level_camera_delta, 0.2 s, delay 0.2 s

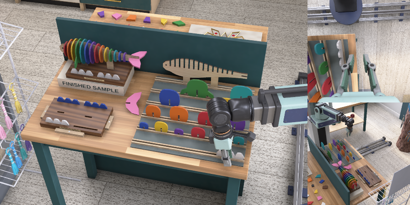R 210 1302 1029, 20 98 -5, -25 0 -97, 26. Base. Camera 1384, -3 70 71, 100 4 0

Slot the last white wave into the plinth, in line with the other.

R500500500500500500500 B500465500
